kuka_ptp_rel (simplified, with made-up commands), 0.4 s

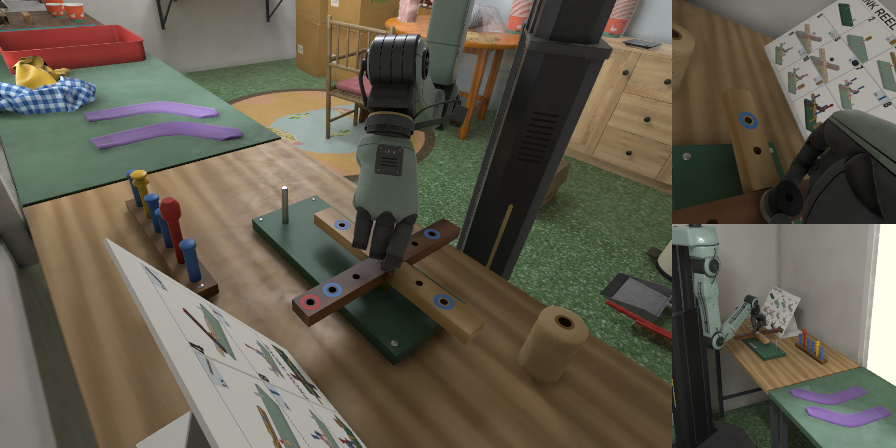R joints -84 -3 125 10 -87 -18, 77 437 87, 3 -1 -100, -23 97 -2, 17, tips 22 32 129, 23 81 131, 8 53 84, -14 50 75. Torso joints 667. Base. Camera 23 869 448, 23 -77 -59, -94 -32 5

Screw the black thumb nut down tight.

GRIP(12.0)
SET_thumb({thumb_x -18.0, thumb_y 3.3, thumb_z 0.7})
SET_index({index_x 16.5, index_y -6.3, index_z -0.2})
